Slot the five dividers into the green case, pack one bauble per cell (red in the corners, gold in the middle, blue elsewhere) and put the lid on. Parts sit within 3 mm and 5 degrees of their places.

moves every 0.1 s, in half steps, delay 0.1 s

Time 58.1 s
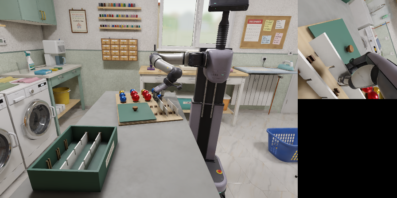C520 R518589491495598520403500478001t512533605i520546605m506546606r491535551e515533557

hold
R502478499
R498458501
R476446505500490500500
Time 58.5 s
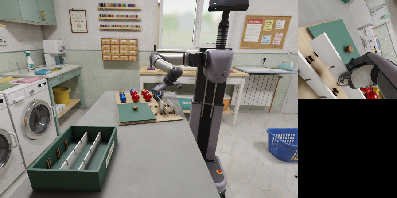C520 R518587491495598520403500477001t512533605i520546605m506546606r491535551e515533557

R452450509500478500500
R423464516500466500500
R405480519498458501500e532500591
R397490522499454503500
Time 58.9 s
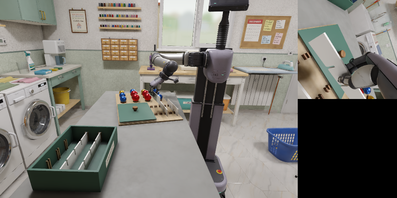C520 R509580493493598519406500466001t512533605i520546605m506546606r491535551e517533565

R395490523499452503500
R391478522499450503500
R387466523499450503500
R385466524497450503500
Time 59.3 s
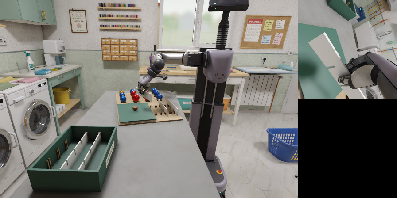C520 R492578496488598517419500442001t512533605i520546605m506546606r491535551e522533577

R387472523497452503500
R389482523497452503500i500499500m499497498
R389490523497450503500
R387494523497450503500
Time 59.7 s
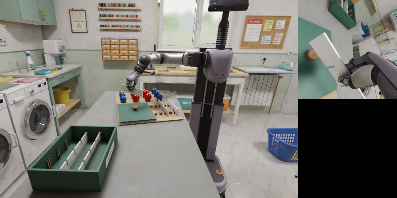C520 R473574500484598511437499422001t512533605i520547605m505546605r491535551e525534582

R387496523498450505500
R389498523498452505500
R394498521500454504500
R413498518499460503500
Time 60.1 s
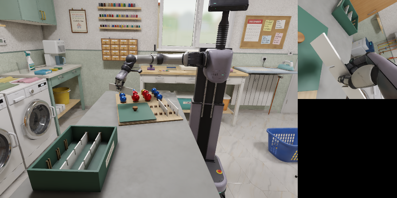C520 R454574504481598505461497408001t513533605i520547606m505546605r491535551e522535578

R434496512499468503500
R462496508
hold
hold
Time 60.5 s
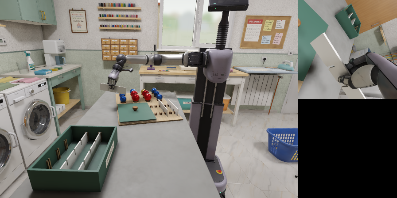C520 R444574505480598501477496403001t513533605i520547606m505546605r491535551e518535569

hold
hold
Ri499497499m500498499
B502500500
B508501500
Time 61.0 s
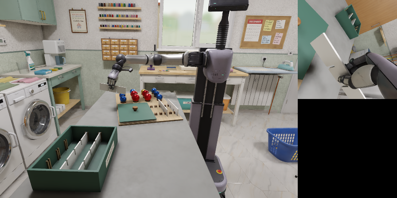C520 R443574506479598501477496403001t513533605i520547605m505546605r491535551e518535568

B516502500
B525504500
B534505500
B542506500
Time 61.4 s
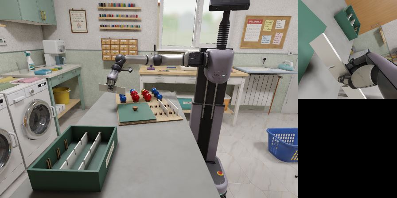C520 R443574500479598501477496403001t512533605i520547605m505546605r491535551e518535562

B548507500
B553508501
B558508501
B563509500
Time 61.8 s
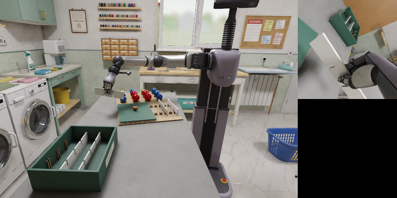C520 R443574478479598501477496403001t512533605i520547605m505546605r491535551e518535540

B566509500
B567510500
B567510500
B567510501
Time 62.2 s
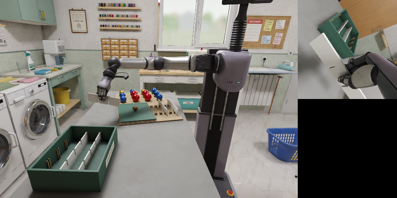C520 R443574449479598501477497403001t512533605i520547605m505546605r491535551e517535512

B566509501
B563509500
B559509500
B554508500
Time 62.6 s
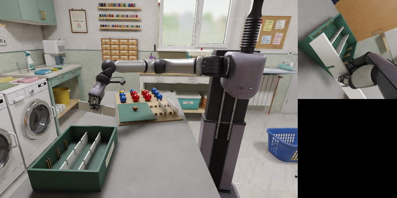C520 R443574419479598501477497403001t512533605i520547605m505546605r491535551e517535482

B549507500
Rt499505498m500499500 B542506501
B535505501
B527503500
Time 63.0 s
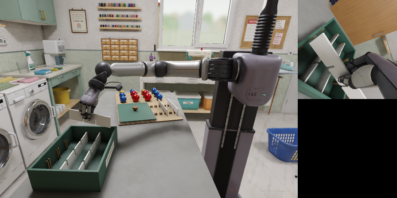C520 R442574396479598502477497403001t512533605i520547605m505546605r491535551e517535460

B518502500
B509501500
hold
hold
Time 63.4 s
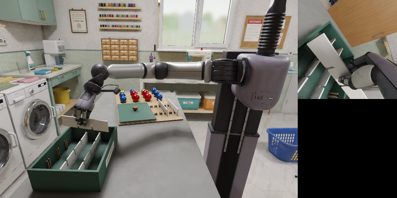C520 R442574387479598502478497403001t511533604i520546605m505547606r491535551e516535451

Rt501504499m500497499
hold
hold
R501508504494502500500
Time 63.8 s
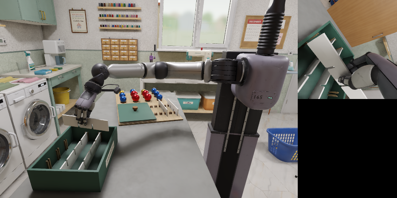C520 R442574388479598501478496403001t512533605i520546605m505547606r491535551e516535451

R502518512487504501500
R501528515485506501500
R502532512487504501500
R503536507
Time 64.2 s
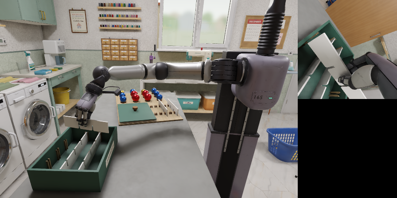C520 R442577389479598497476492403001t512533605i520546605m505547606r491535551e517536453

R503538501496496500500
R502540499500492500500
R502536499500488500500
R502524499500482500500
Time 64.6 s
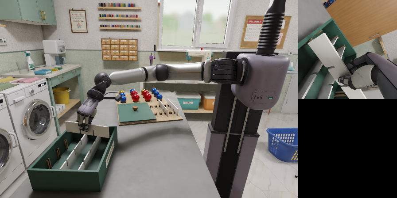C520 R442583390479598493477489403001t512533605i520546605m505547606r491535551e518538454

R503512501500474500500
R502504499500474500500
R502500499500476500500
hold
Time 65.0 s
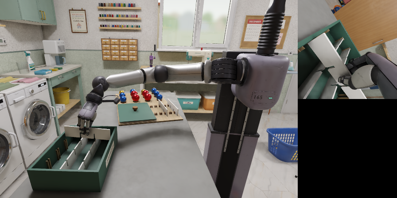C520 R442586390480598491488489401001t512533605i520546605m505547606r491535551e517539451

hold
hold
hold
hold
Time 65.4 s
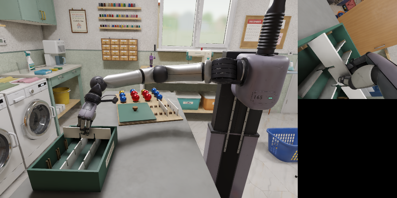C520 R442586390481598490495489401001t512533605i520546605m505547606r491535551e516539449

R503502497503496501500
R502506495503494503500
R502512495503494503500
R503518497503496501500
R502522499
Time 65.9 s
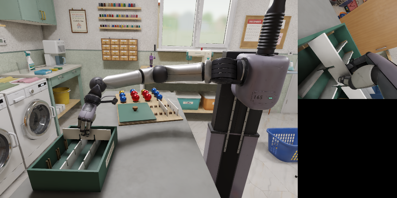C520 R442588390480598491498490401001t512533605i520546605m505547606r491535551e516539448

R502526499
R502528499
R504532499
R504536499
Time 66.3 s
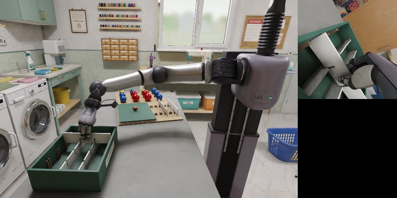C520 R442592390480598491498490400001t512533605i520546605m505547606r491535551e515540446

R504538499
R504538499
R504536499
R503524497
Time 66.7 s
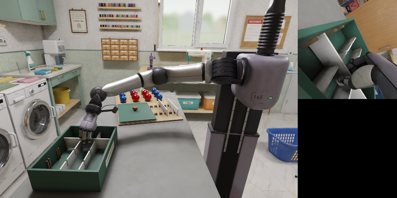C520 R442599390480598491498490400001t512533605i520546605m505546606r491535551e515541445

hold
hold
R504502499
hold
